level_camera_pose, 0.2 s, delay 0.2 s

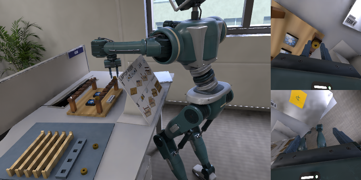R 213 396 1395, 0 100 0, 76 0 64, 110. L -187 477 1256, 0 100 1, 99 0 12, 32. Base. Camera 605, -4 43 90, 100 9 0
R553599599500600500576500564110 L453619564500600501599500512032 B500500500

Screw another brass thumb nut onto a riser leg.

L453619564500600501547500588032
